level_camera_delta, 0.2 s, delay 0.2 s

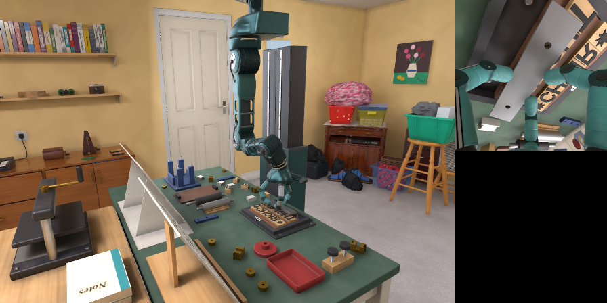R 169 486 983, -17 97 -16, -82 -23 -52, 42, tips 0 -34 140, 23 13 139, -23 13 139. Base. Camera 526, -1 26 97, 100 3 0

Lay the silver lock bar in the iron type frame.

R544507499513506489486t500509497i495497498m505497497 B500500500
